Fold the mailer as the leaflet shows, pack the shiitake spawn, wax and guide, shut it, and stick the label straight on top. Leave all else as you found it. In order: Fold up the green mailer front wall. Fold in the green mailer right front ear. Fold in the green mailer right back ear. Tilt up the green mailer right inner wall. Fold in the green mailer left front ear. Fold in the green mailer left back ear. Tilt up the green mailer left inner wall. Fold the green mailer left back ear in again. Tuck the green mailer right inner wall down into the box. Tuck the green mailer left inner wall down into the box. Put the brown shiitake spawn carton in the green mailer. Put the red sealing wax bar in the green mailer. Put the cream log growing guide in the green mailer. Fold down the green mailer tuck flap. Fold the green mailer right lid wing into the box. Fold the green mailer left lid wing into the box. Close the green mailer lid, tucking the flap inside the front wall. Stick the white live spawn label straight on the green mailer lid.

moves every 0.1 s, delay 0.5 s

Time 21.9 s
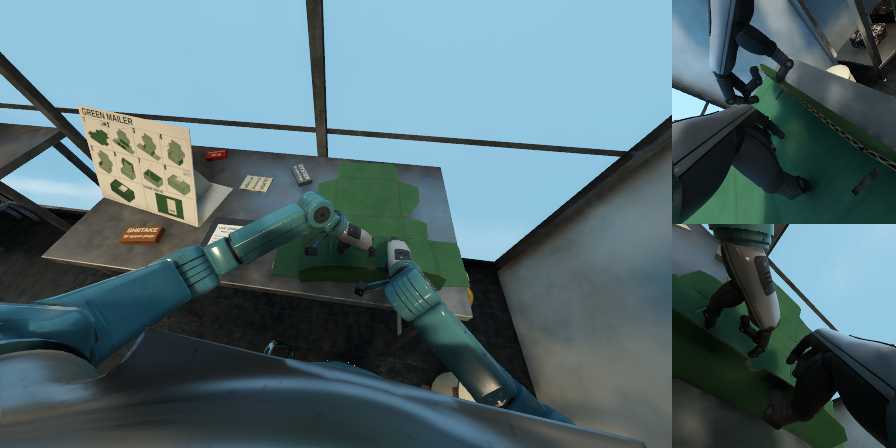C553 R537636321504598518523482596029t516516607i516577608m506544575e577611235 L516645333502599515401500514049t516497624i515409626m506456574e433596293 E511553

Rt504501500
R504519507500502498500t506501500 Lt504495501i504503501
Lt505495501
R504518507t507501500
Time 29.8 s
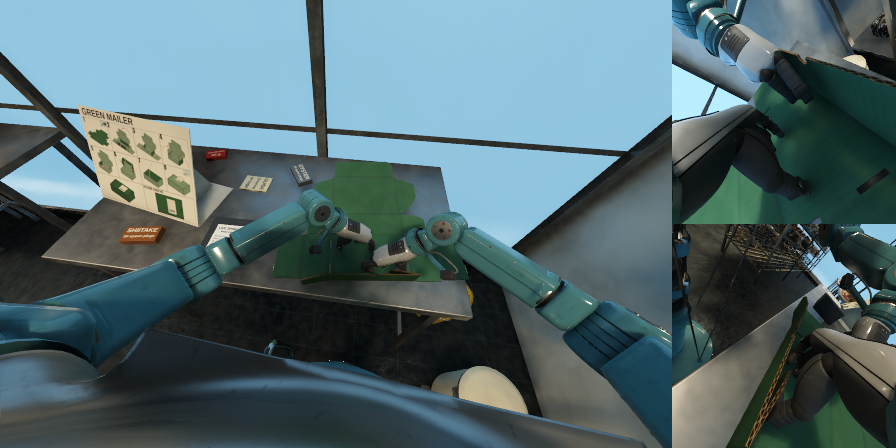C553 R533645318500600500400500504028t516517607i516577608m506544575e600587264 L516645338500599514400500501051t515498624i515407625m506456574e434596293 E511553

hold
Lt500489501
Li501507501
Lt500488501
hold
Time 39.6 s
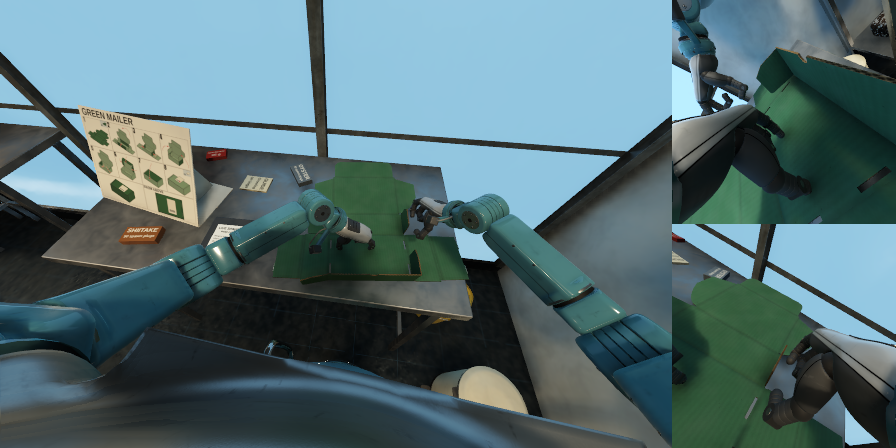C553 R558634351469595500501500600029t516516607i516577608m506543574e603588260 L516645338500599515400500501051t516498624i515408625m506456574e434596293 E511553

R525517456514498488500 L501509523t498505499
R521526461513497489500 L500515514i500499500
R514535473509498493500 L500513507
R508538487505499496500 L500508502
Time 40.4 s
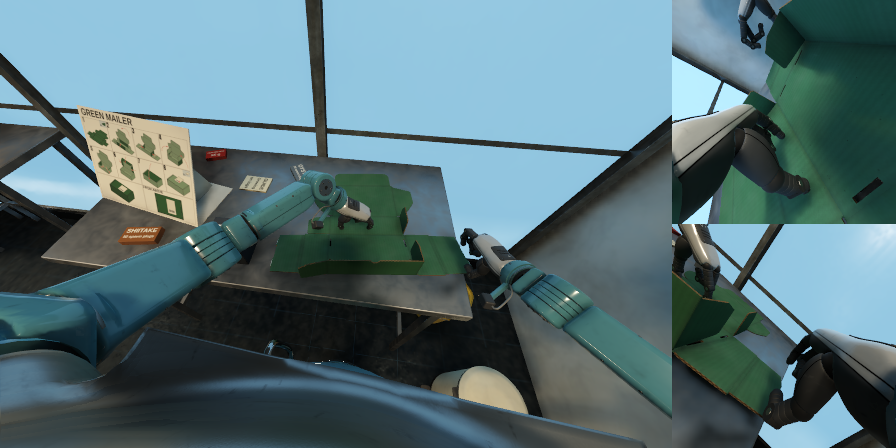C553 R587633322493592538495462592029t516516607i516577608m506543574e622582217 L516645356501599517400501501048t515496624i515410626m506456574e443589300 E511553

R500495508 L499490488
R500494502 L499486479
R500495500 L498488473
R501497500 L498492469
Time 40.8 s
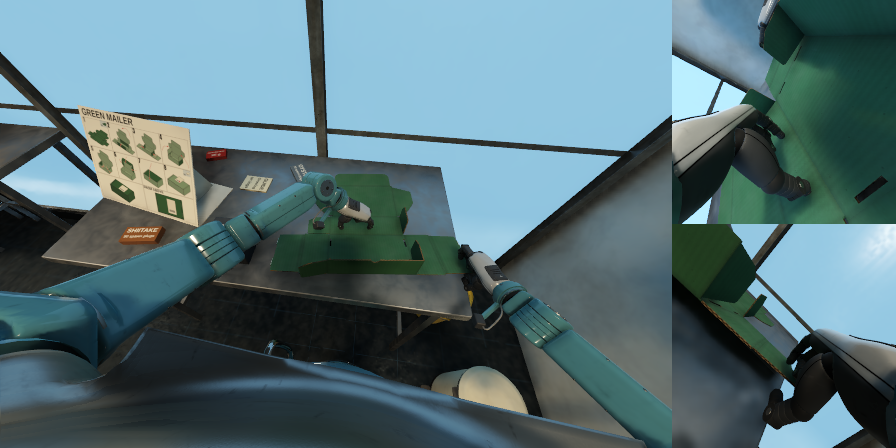C553 R589646322496591542493458590029t516516607i516577608m506543574e615590215 L517645357501598517400501501050t516498624i515410626m506456574e444589301 E511553

R500499500 L499495467t500501500
R500499500 L499495466
R500498500 L498495466
R500498500 L498496468
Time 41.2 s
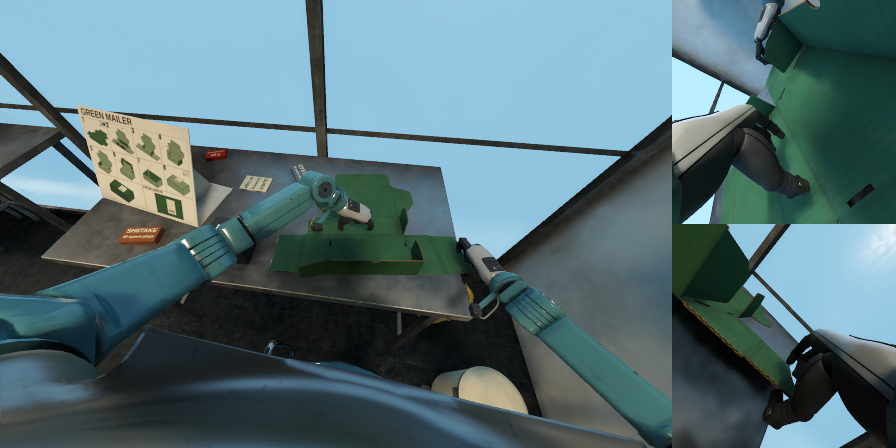C553 R589644326496591542493458590029t516516607i516577608m506543574e616589218 L516642352501598518400501501049t515497625i515409626m506456574e440590299 E511553

R499497500 L499502475499500501500
R498495500 L499509482
R497494499499499500500 L500516489
R497493499 L500520493500500500500
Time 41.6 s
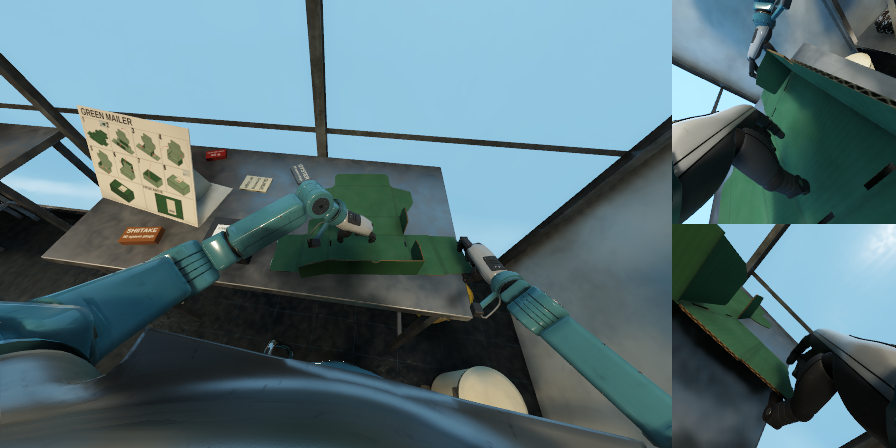C553 R589643326497591542493458590029t516516607i516577608m506543574e616589218 L516639338501598518400501501049t515497625i515409626m506456574e432595293 E511553

R495489499499497500500 L500520496
R491484499500495500500t500501500 L500517496
R485476500500491500500 L500511498
R479469501500486500500 L498511499t502498500
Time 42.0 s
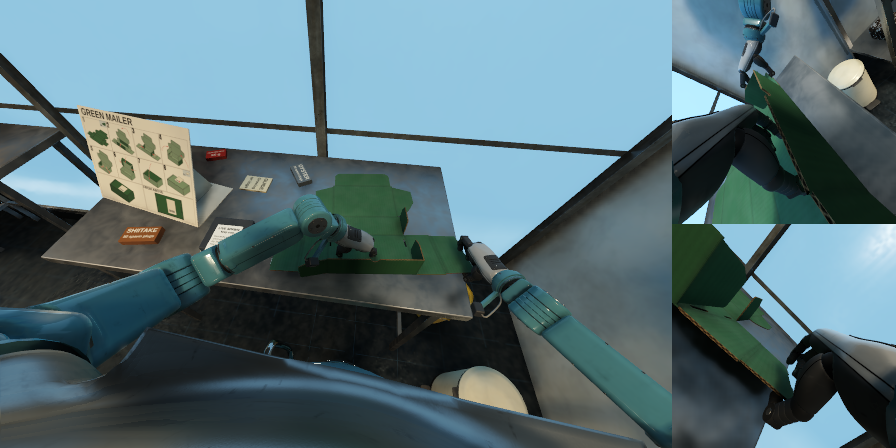C553 R588642326496591542493458590029t516516607i516577608m506543574e617588218 L515639327500599517400500501049t514497625i515409626m506456574e428598288 E511553

R473468501498481499500 Lt503497500
R469472500495477499500 Lt504496500i502499500
R468477499494475498500t501500499e514466532
R466481499494473498500e507472533 Lt504495500
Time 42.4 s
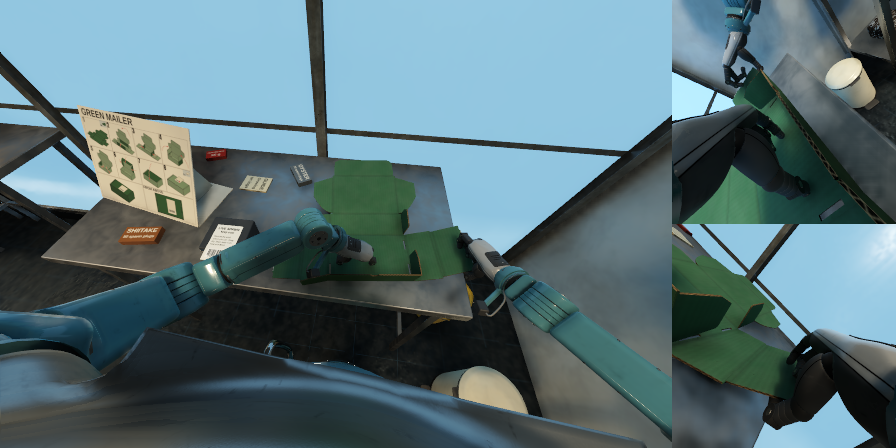C553 R586637325495591541488459590029t516516607i516577608m506543574e620584220 L515645325501598518400501500051t513499625i514409626m506456574e428600286 E511553

R462485498494472497500m500501501e501481535 Lt504495501i502499500
R460488498494472496500e495489536 Lt505495501
R474493498496483498500m499500501 Lt505494501
R497499500500499501500t502501499 Li502500500
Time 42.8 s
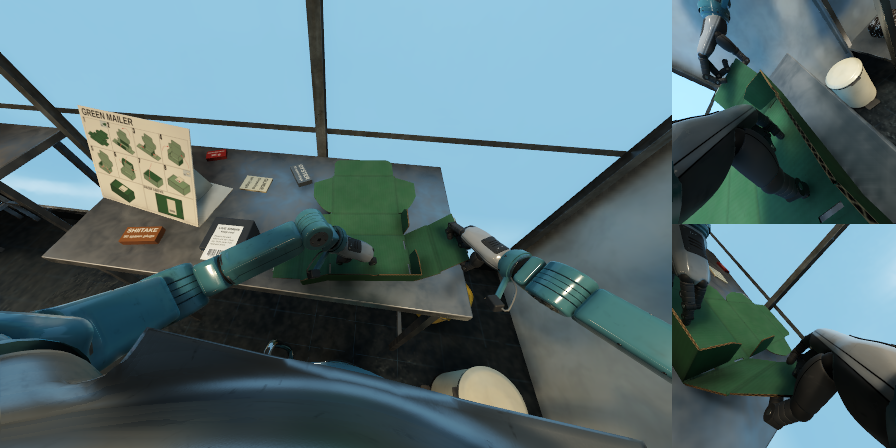C553 R574624325486592536464462585028t515516607i516577608m506543574e628571229 L516646325501598518400501500051t513500624i514410625m506456574e428600286 E511553

R519506502502514503500t502501499 Lt505493501i502500500
R534511503503524504500
R539516503504527504500t502500499 Lt506493501
R538520501504527503500t502500499
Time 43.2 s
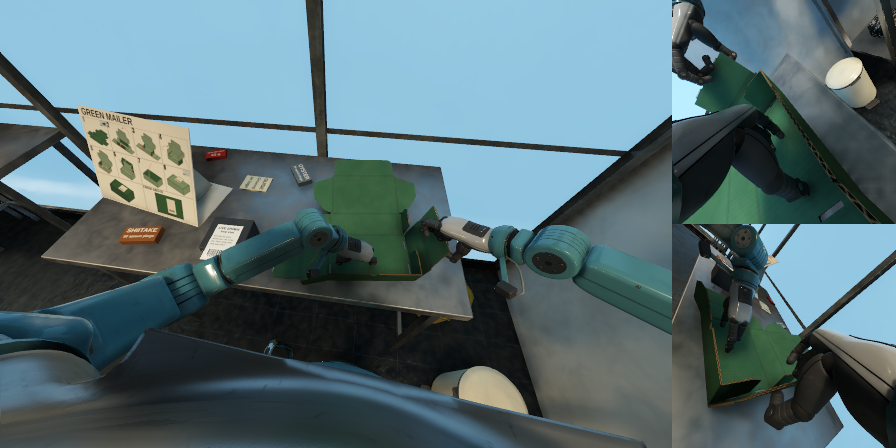C553 R559618323480596521431471566029t515516607i516577608m506544574e629562244 L515645325501598518400501500051t513499624i515409625m506456574e428600286 E511553

R532519491502525502500m501499500 Lt506492501
R524516478499521500500 Li502501501
R514510479498514499500t502499500
R506504490t502498500 Lt507492501
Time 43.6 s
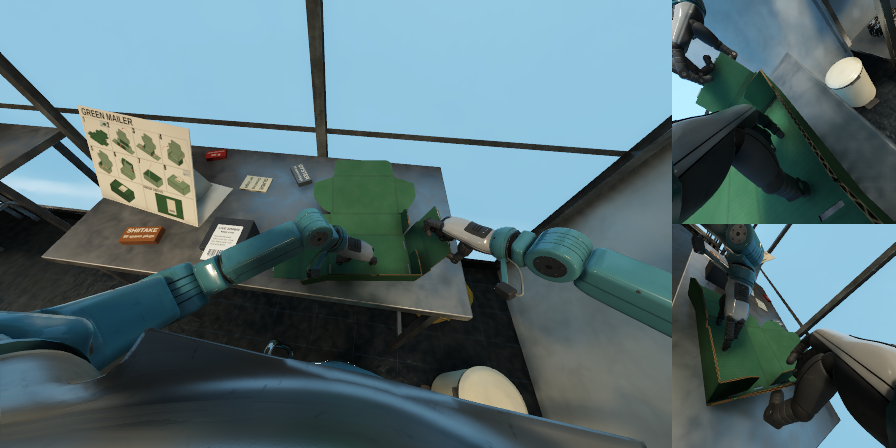C553 R564619324481595526442468575028t516517606i516577608m506544574e630564239 L515645325500598518400500500051t514499624i515409625m506456574e428600286 E511553

Rt500498500 Li499502501
Rt499499500 Li499503501
Rt498500500m500501500 Li498503500
hold
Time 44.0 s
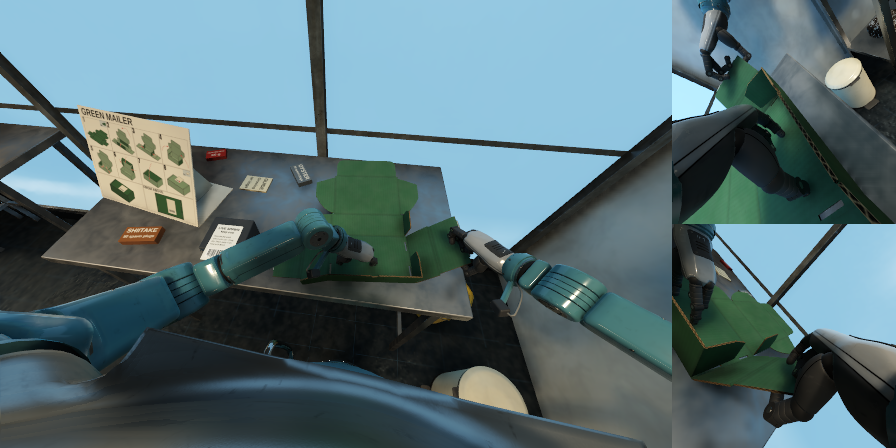C553 R578626320489594533471465589027t516518606i516577608m506544575e628571224 L516645325501598518400501501051t514498624i517408625m506456574e428600286 E511553

R501500501 Lt508492501i498503500
Li499503500
R500499500 Li499503500
Lt508491500
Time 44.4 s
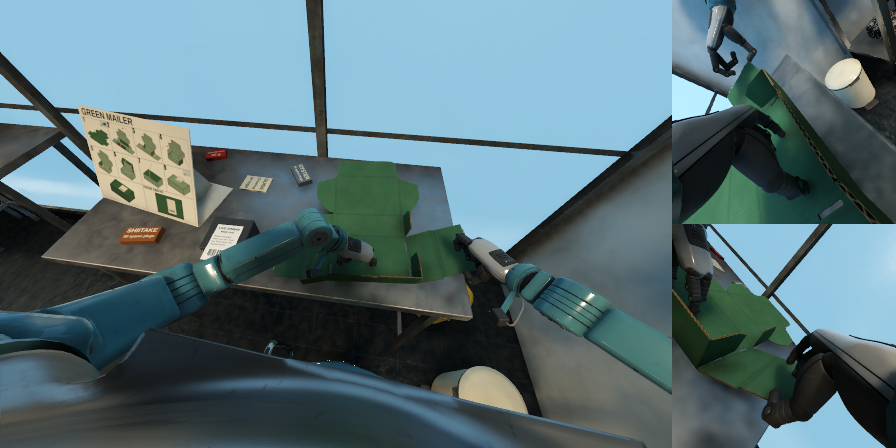C553 R579627317491594533476466591028t517517607i516577608m506543575e628572221 L516645325501598518400501502050t514498624i517408626m506456574e428600286 E511553

Li500503500
hold
R499497500498498501500t499496503i499504503
R494485496493492504500t499491511i499509512 Lt508491501i501503501
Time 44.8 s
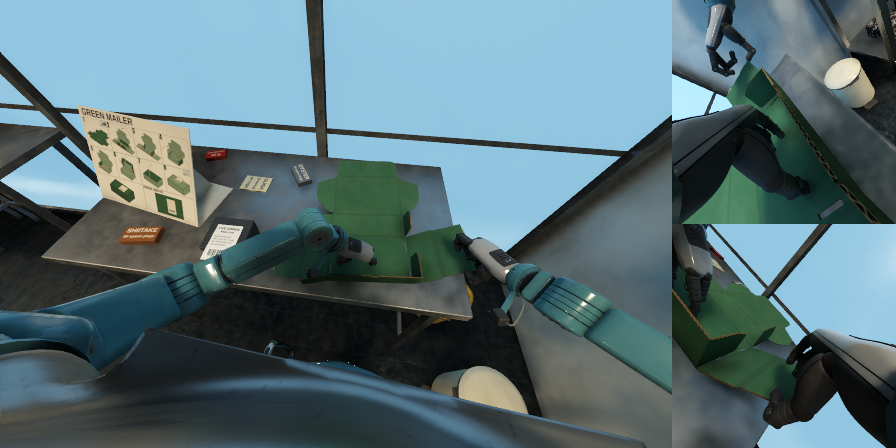C553 R579627317491594533476466591028t516517607i516577608m506544575e628572221 L516645325500598518400500501050t514498624i515409625m506456574e429600286 E511553

R490474493488487506500t500489515i500513517
R487473498487484504500t498491513i500509512
R481482511490478500500t503495507 Lt508491501
R474490524493471496500t503498503i500500501
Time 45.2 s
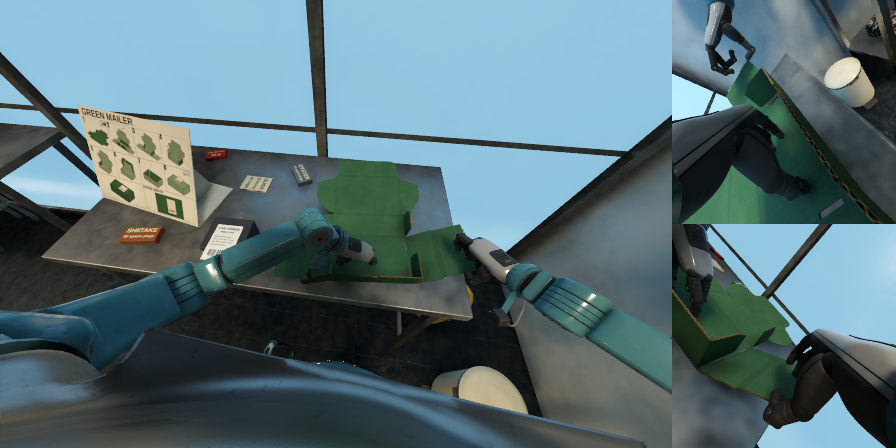C553 R579627317491594533476466591028t516517607i516577608m506544575e628572221 L515645325500598518400500501049t515497624i514409625m506456574e429599286 E511553

R469495534496467493500t502499501 Li501502501
R466500538499465491500
R463506535501465491500t498499500 Li502502500
R460513530503467491500t498500500
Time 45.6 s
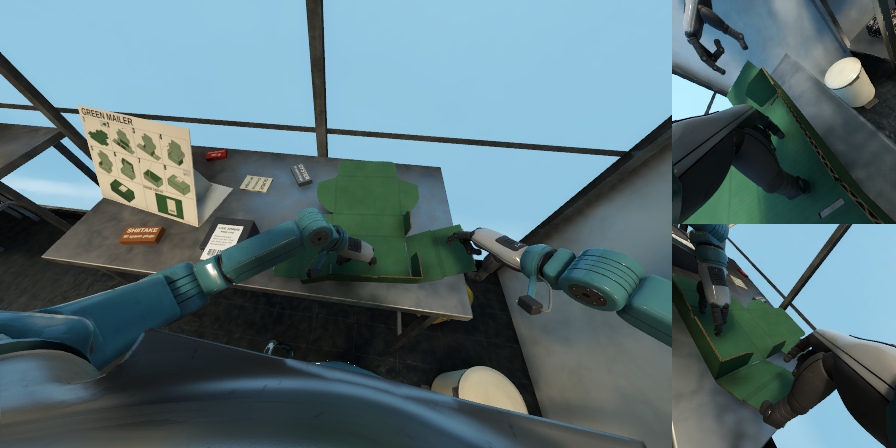C553 R574617315482597515459479589048t514504623i515591625m506544575e633560227 L515645325500598518400500501049t515497624i514410625m506456574e429600286 E511553

R457521525506470491500
R456528521508472492500
R459532517509475493500
R465536514507480494500
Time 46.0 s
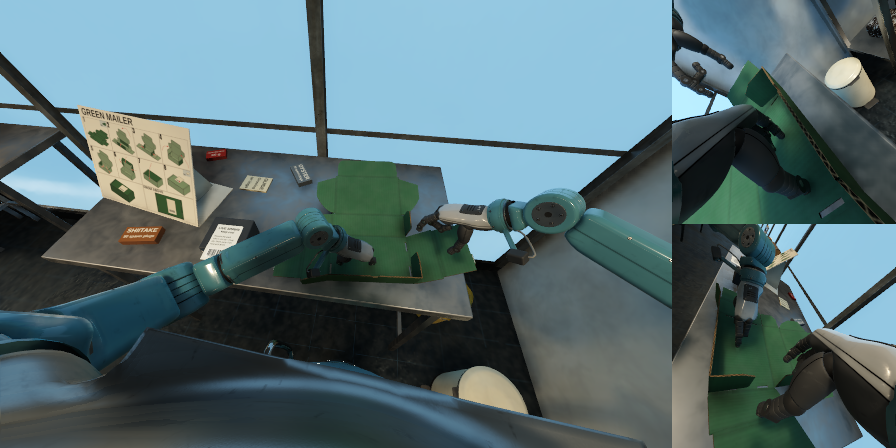C553 R561616329489599503420489559049t517503625i515591625m506544575e625566251 L515645325501598518400500501049t515497625i515410626m506456574e428599286 E511553

R475543508504489497500 Lt507491500
R486545503502496499500e476515504
R494537501
R499525501 L499504497
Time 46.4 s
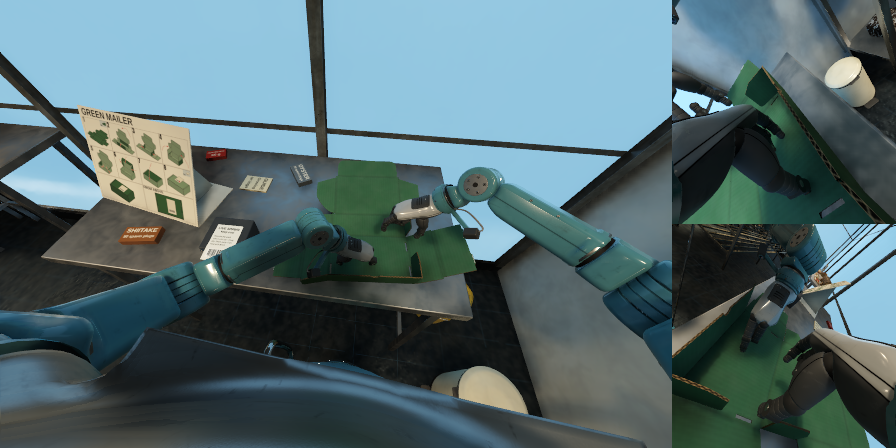C553 R542626339499600508402497518049t515503625i515591625m506544575e607572272 L515645325500598518400500501049t516497625i515410625m506456574e429599286 E511553

R500513500 L499487496499502500500
L500474497499503499500
R503513500 L501479501t497504500i499499500
Ri500503500 Lt494507500i499498500
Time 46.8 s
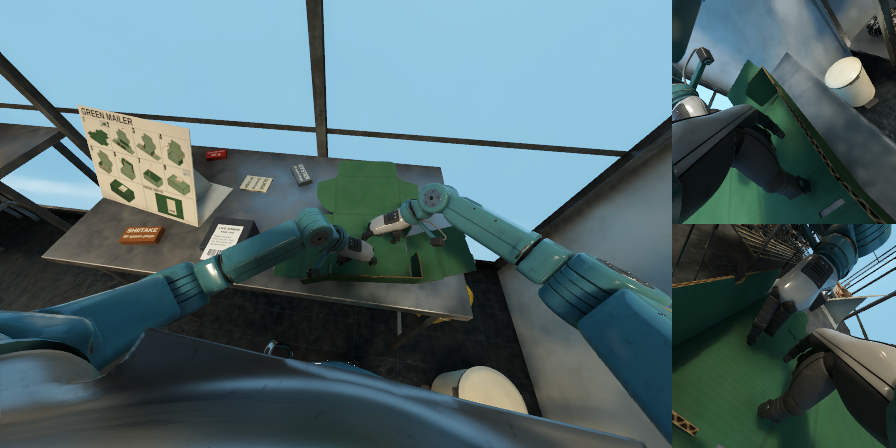C553 R533644342501599513400501503049t515503625i515591625m506544575e592578278 L515645325500598518400500501049t516497624i515409625m506456574e429600286 E511553

L501500502500500500500t494507500
Ri500504500
Rt500502500 L498494502t499500498i500503495
L492475502499499500500t500494492i500509486
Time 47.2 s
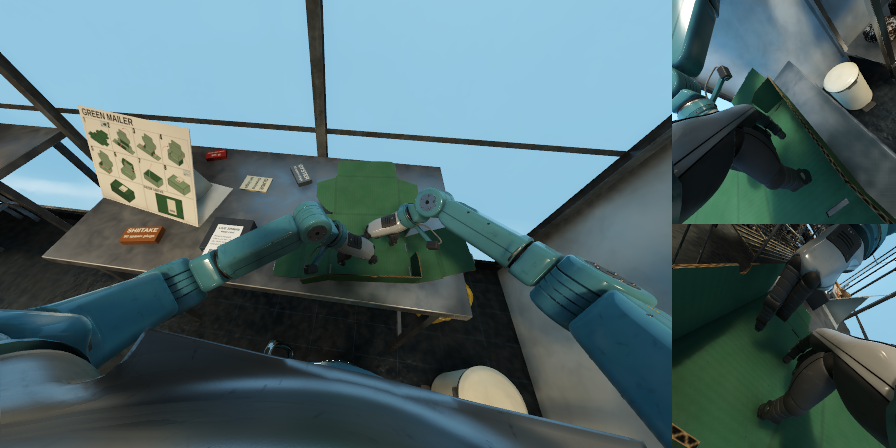C553 R532645342500599514400500503049t515502624i515589625m506544575e589580279 L515639324501598518400500504040t522489625i516412626m506456574e427598288 E511553

Ri500505500 L484460500498495500500t500489484i500511483
L474464496495485499500t500490485i500504491
Ri499505500 L467475492493476498500t499497492i500503495
L463484489491470498500i500500499
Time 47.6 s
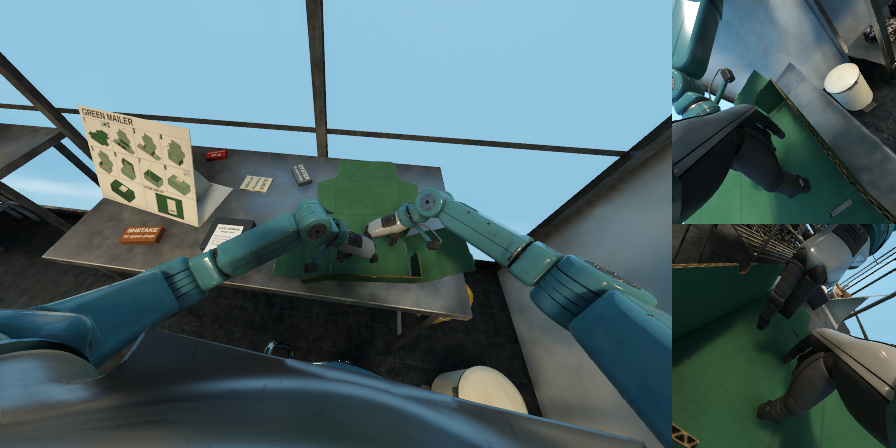C553 R532645342500599514400500503049t515502624i515589625m506544575e589580279 L515638324501598517400500504048t516496625i515410625m506456574e427598288 E511553

L463490488491467498500t499499498i500502498
Rt500502500 L468499488493465497500t500499498
Ri499506499 L474508489497464497500t501499498
L479516489500464497500
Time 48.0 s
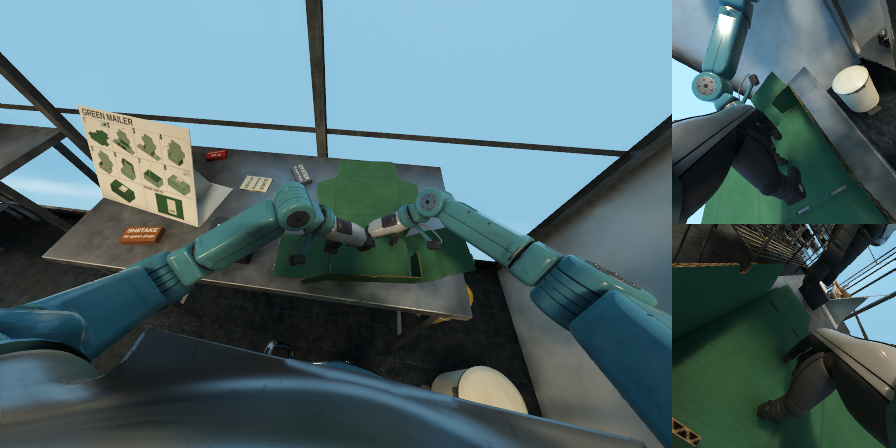C553 R532645342500599514400499503049t515503624i516590625m506544575e589580279 L507623322500599513401501488031t516484609i516421610m506456574e421595289 E511553

L483521489502465497500
L486524489503466497500
Ri500503500 L489526492504470498500
Rt500502501 L493532499503480499500
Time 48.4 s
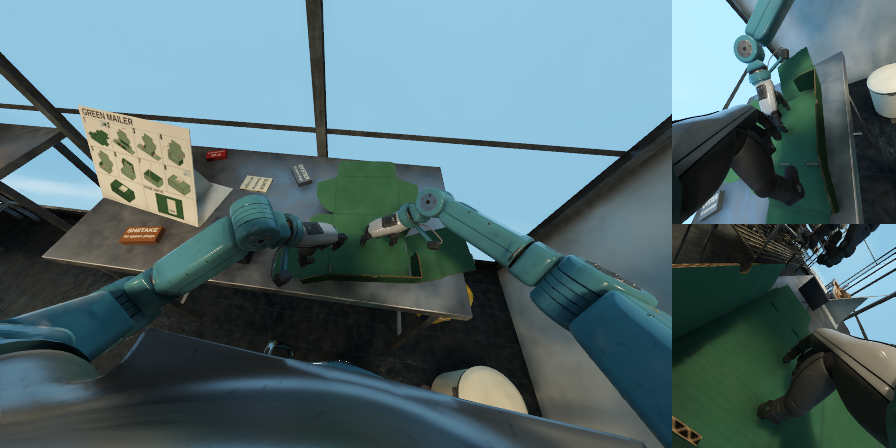C553 R532645342500599514400499503049t515503624i515590626m506544575e590580279 L492620316501600503419502442029t515484607i516423608m506456574e410598278 E511553

Ri501502500 L498534507502491500500
L501526519500501500500
Ri501502500 L504516527497509501500
L508509528496520502500
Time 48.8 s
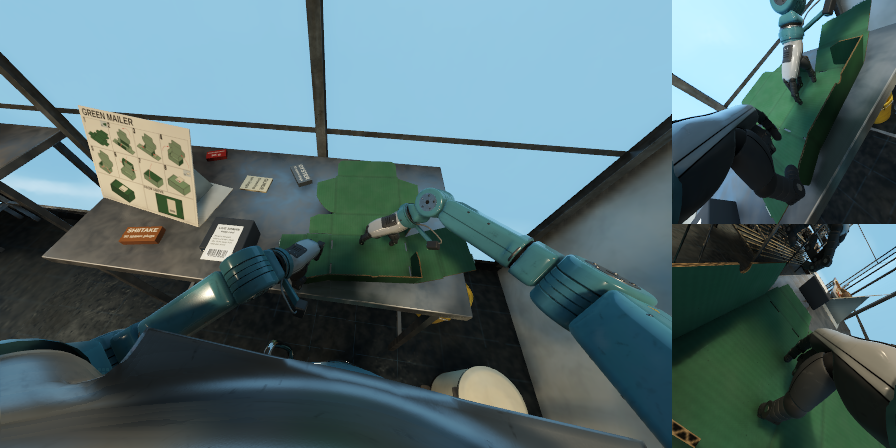C553 R532646343500599514400500503050t515503624i514592625m506544575e589580279 L485629311504600507458508409029t516484607i516423608m506456574e409605258 E511553

Ri501502500 L511507525497528502500
Rt499503500i501501500 L514506520498531501500
L517505516498532501500
L520503512498532502500
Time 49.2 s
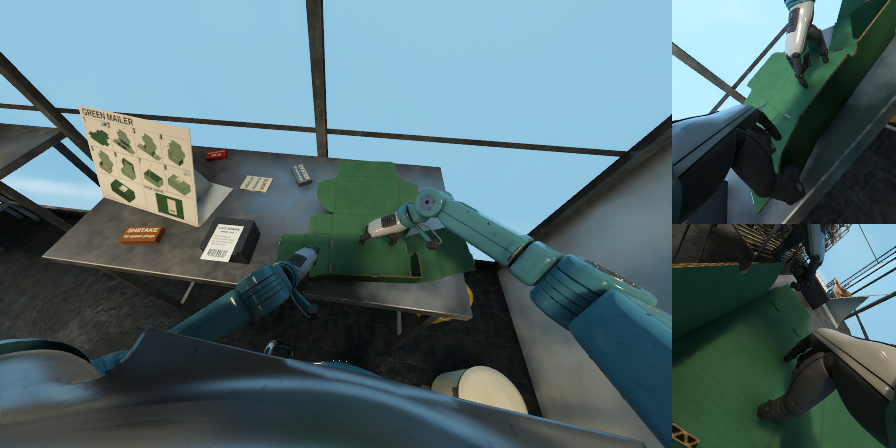C553 R532645343501599514400500503050t515502624i515592625m506544575e589580279 L484640315503600509467510406029t516484607i516423608m506456574e412607250 E511553

Rt499503501 L522501510498531502500
Ri501500501 L525499507498530501500
L529498503498527501500
Rt499502500 L531499497499523501500
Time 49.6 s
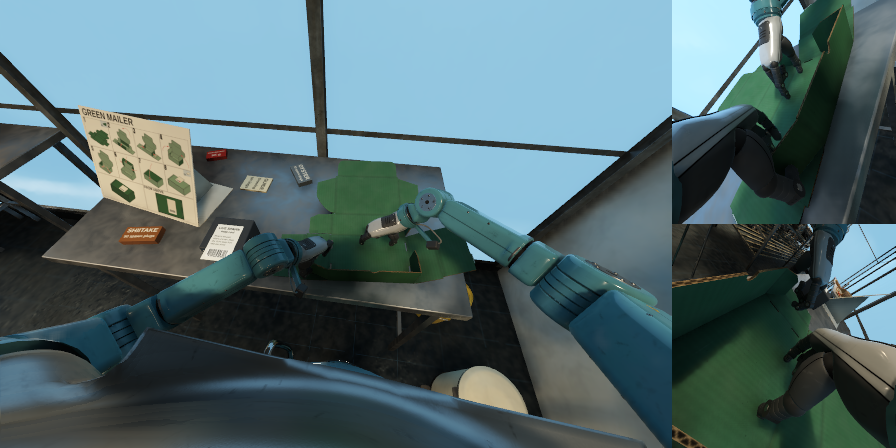C553 R532645343501599514400500503050t516502624i515592625m506544575e590579279 L489643324502600504433504426029t516484607i516423608m506456574e409602267 E511553

Rt499505500i500495500m500500499 L532500492499519500500t499499500
Rt500513500i501486500m500500497 L529501486500516500500
Rt501523499i502476499 L526502481500514500500
Rm500500497 L522504478499511499500t502497499
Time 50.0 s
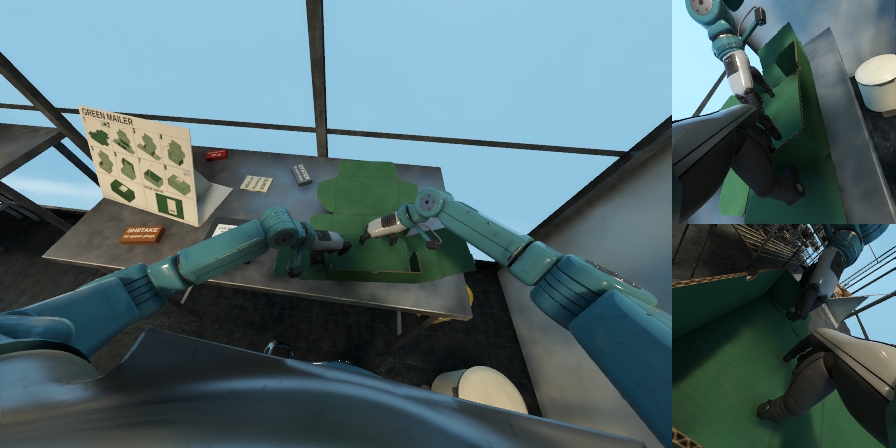C553 R532645343501599514400500503050t516502625i515591626m506544575e590579279 L499643327500600501407501464029t516484607i516423608m506456574e412595283 E511553

Rt502516500i501485500m500500497 L517504480499507499500t504496498
Rt501504500i500496500m500500497 L509504488
Rt502496500i500503500m500500497 Lt507495497m500503499
Rt502493500i500507500m500500497 L501503497t508495497m500503499
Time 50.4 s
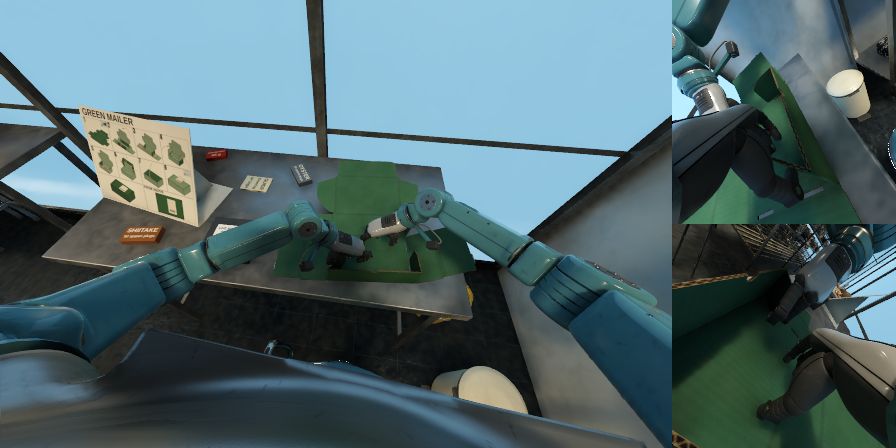C553 R532645343500599514400500503049t515502624i515590625m506544573e590580279 L511643323499600501400499491032t513486608i516423608m506455575e422594291 E511553

Rt502492501i500508501m500500497 Lt509495497
Rt502491501i500510501 Lt510494496m500504499
Rt501490501m500500501 Lt511494496
Rt501490500i499511500m500500502 Lt512494496
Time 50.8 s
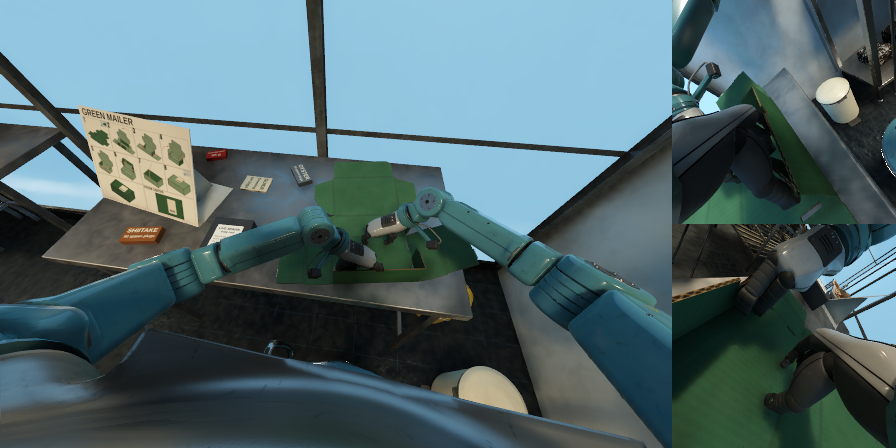C553 R532645343500599515400499503029t513516624i515577625m506544569e589580279 L516644317499600501400499501032t510486608i516423608m506454575e427595292 E511553

Rt501491500m500500503 Lt510494495m500505499
Ri499509500m500500503 Lt509495495m501505499
Lt508496495
Rm500500502
Rt499494500m500500502 Lt505497495
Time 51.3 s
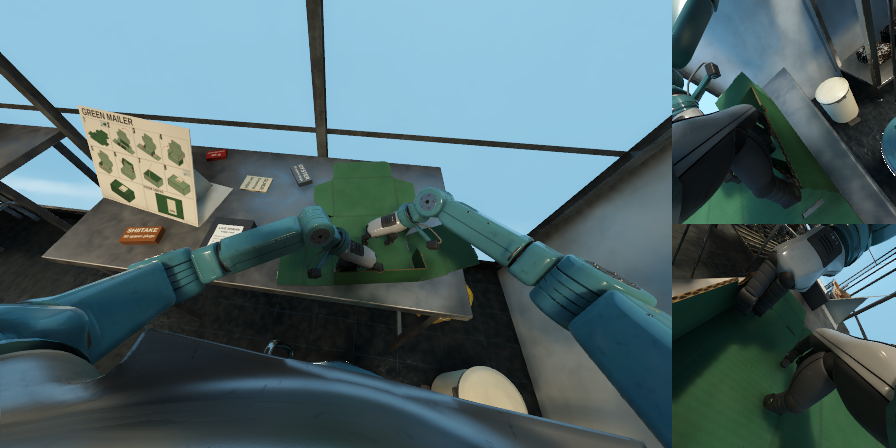C553 R532645343500599514400499503032t514514625i516579626m506544566e589580279 L516644317499600502400499502031t512484608i516423608m506455575e427595292 E511553

Lt503498496m500503501
Lt502499496
Rm500500501 Lt501500497
Ri500502500 Lt501501497m499502502
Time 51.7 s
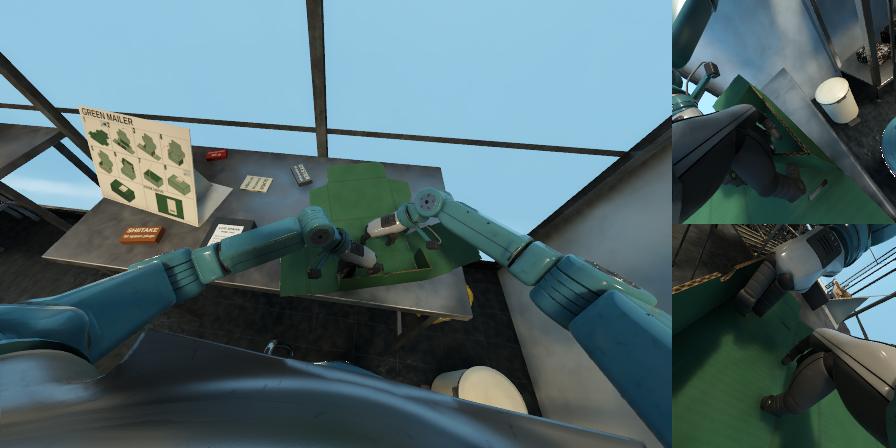C553 R532645342500599514400500503039t516510624i516585626m506544570e590580279 L516644317499600501400499502027t518482607i516423608m507457573e427595292 E511553

Rt499496500 Lt500501498
L499500503499497499500t499502498
L492499514499493499500t498502498m500501502
L483497523499489500500
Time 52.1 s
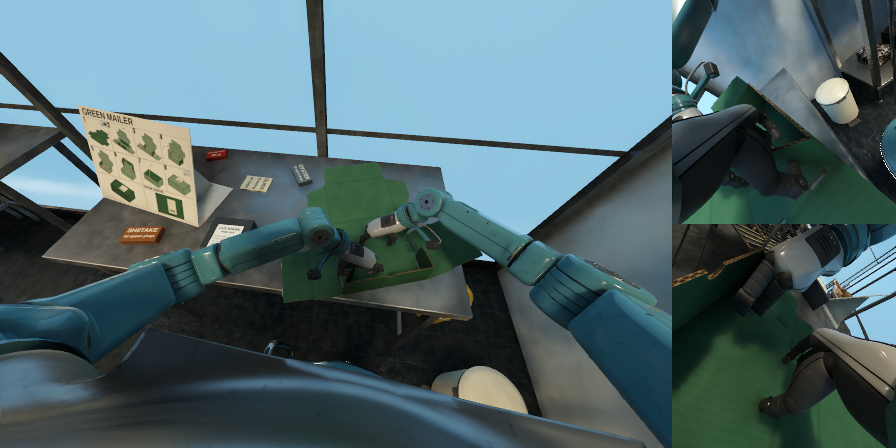C553 R532645342500599514400500503042t516508624i515588626m506544572e589579279 L516644316499600501400499501025t521481606i516423608m507458572e427595292 E511553

L476498525500486500500t497503500m500498501
L472500521500484500500t497503501m500497500
L469501515500480500500
L472501511500480500500
L484502506500487500500
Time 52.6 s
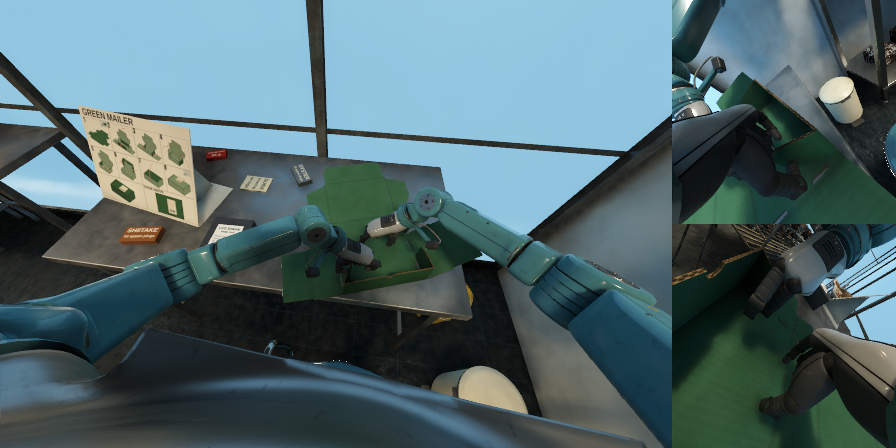C553 R532645343500599514400500503042t516508624i515588626m506544572e589580279 L514644320500600500400500495024t519481606i516423608m506459574e426595292 E511553

hold
hold
L501501502
hold
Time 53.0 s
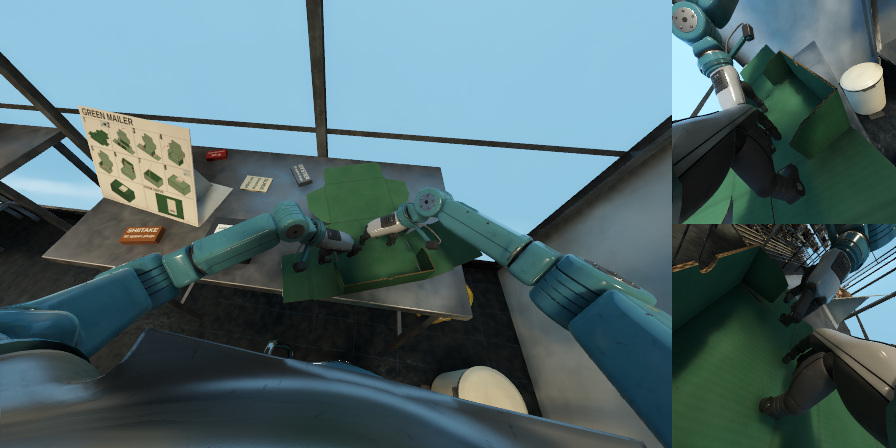C553 R532645342500599514400500503042t516508624i515588626m506544572e589579279 L502643327500600500405500469028t516483607i516423608m506457574e417594288 E511553

hold
L501502502
L501502503
hold
hold
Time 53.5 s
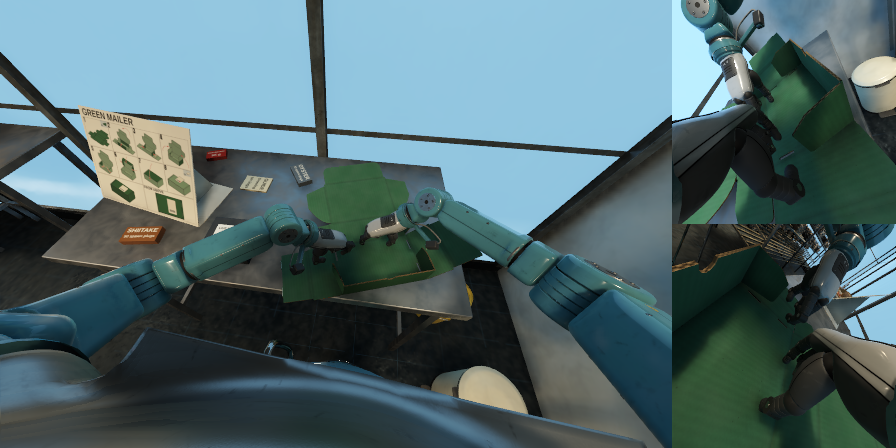C553 R532645342500599514400500503042t516508624i515588626m506544572e589579279 L499643328500600500407500462028t516483607i516423608m506457574e414595285 E511553

L495498499499487500500
L490495496499474500500
L489493494500469500500
L489493495500468500500
L489494499499468500500
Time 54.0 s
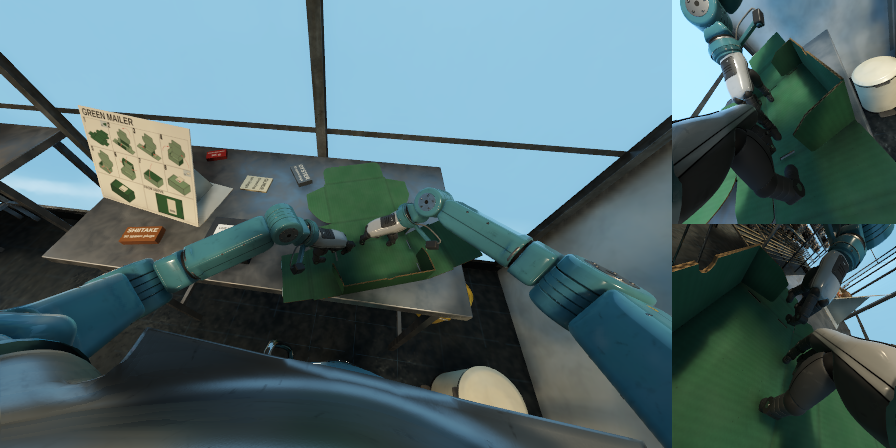C553 R532645342500599514400500503042t516508624i515588626m506544572e589579279 L499643328500600500407500462028t516483607i516423608m506457574e414595286 E511553

L488495505497469500500
L487496513494470500500
L486498521492470499500
L486499526491470498500
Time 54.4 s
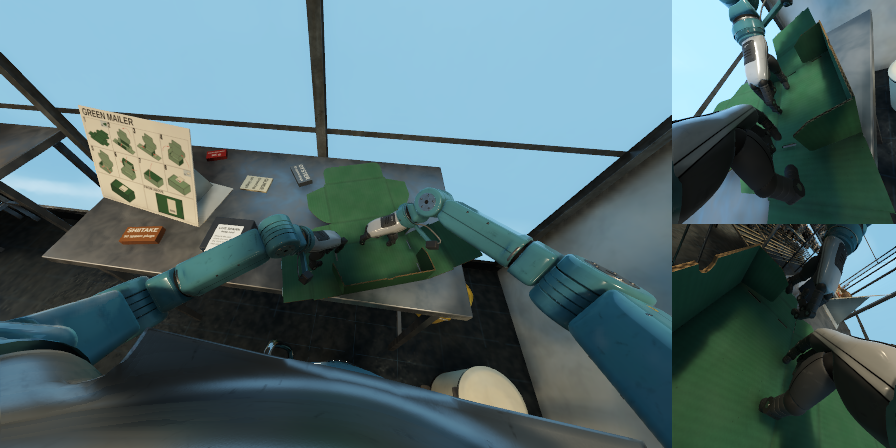C553 R532645343500599514400500503042t516508624i515588626m506544572e589579279 L495641326500600500427500432028t516483607i516423608m506457574e413599279 E511553

L486499528490470497500
L486499528490471497500
L486499528490471498500
L487501527490473498500
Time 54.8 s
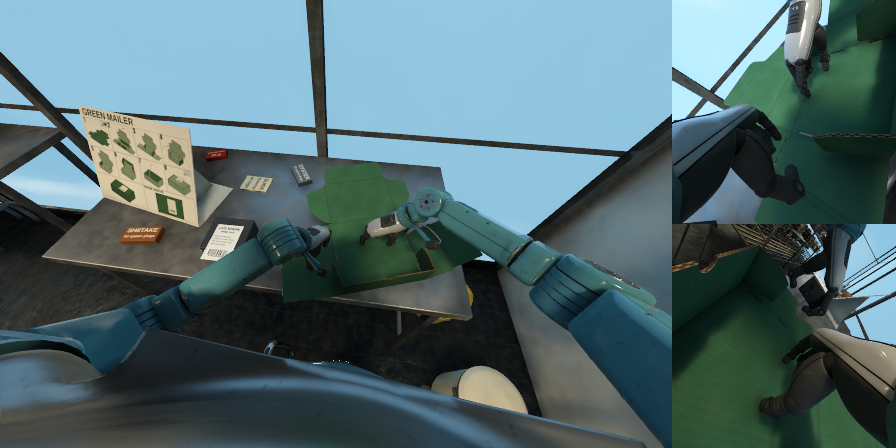C553 R532645343500599514400500503042t516508624i515588626m506544572e589579279 L490638329503600494465495406028t516483607i516423608m506457574e417604272 E511553

L489506524492476498500
L493515518495483499500
L498522511497491500500
L504523503499496500500
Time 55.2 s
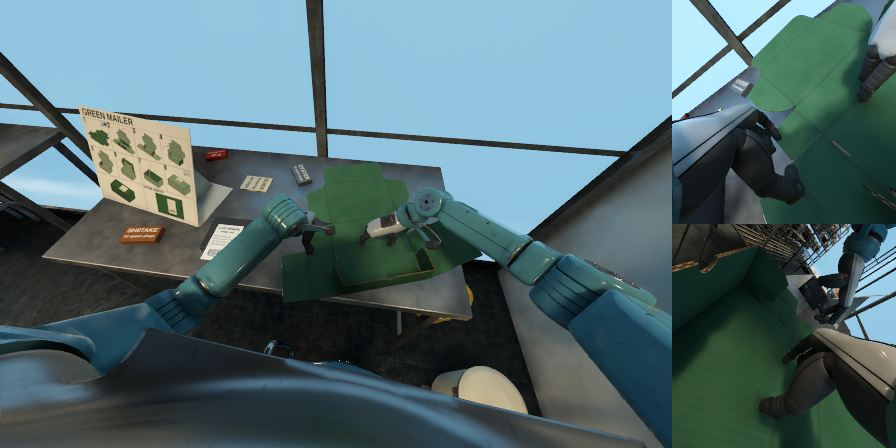C553 R532645342500599514400500503042t516508624i515588626m506544572e589579279 L483638339512598483509481402028t516483607i516423608m506457574e426605275 E511553

L509519496
L511505489500500499500
L511490486500501498500e497504493
L511480486501501496500e497503495
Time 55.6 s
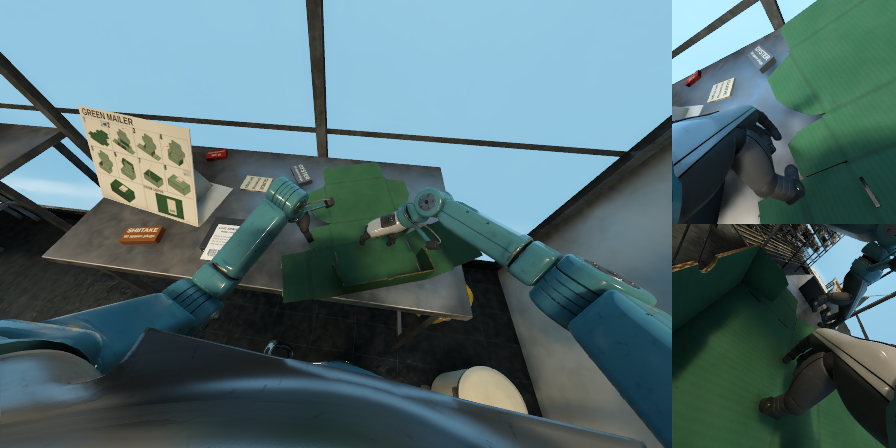C553 R532645342500599514400500503042t516508624i515588626m506544572e589579279 L480642347521595477537470412028t516483607i516423608m506457574e434604280 E511553

L512475489501500495500e495500500
L517476491501500493500e495497504
L522480494502501492500i500501499e501499503
L528488498506505492500e505501498
